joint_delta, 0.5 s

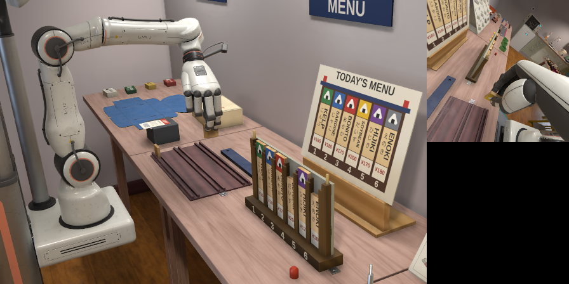R joints -5 -7 106 -71 111 69, 462 -95 231, -2 2 -100, -13 -99 -1, 5, tips 21 52 176, 33 78 178, 9 79 177, -15 61 79, -31 60 72. Torso joints 380. Base. Camera -73 -1465 732, 34 87 -36, 92 -39 -8

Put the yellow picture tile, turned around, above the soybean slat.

R627428537597257311495t501514495i498492497m499494497r500501500l501500500 B500500500
